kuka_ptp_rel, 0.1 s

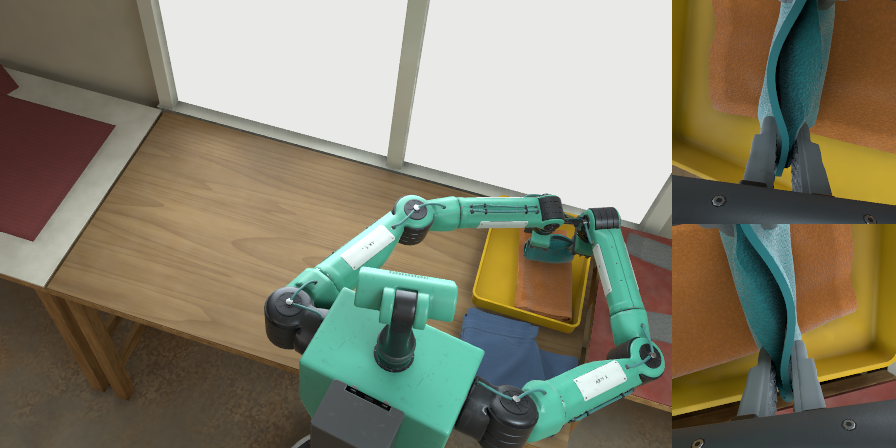R joints 72 37 -65 74 -109 81 108, 766 -268 116, 26 15 -96, 93 23 28, 12. L joints 89 -15 -99 41 82 -74 -18, 739 -173 115, 29 -1 -96, -93 -22 -29, 12. Torso joints 606. Base. Camera -589 -156 1780, 54 25 -81, 45 -89 3

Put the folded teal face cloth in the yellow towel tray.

R: PTP_REL {A1 -0.96, A2 1.04, A3 0.13, A4 1.80, A5 -0.76, A6 -1.53, A7 0.75}
R: GRIP(6.4)
L: PTP_REL {A1 -0.02, A2 0.32, A3 -0.84, A4 1.90, A5 -1.36, A6 0.47, A7 2.26}
L: GRIP(6.9)
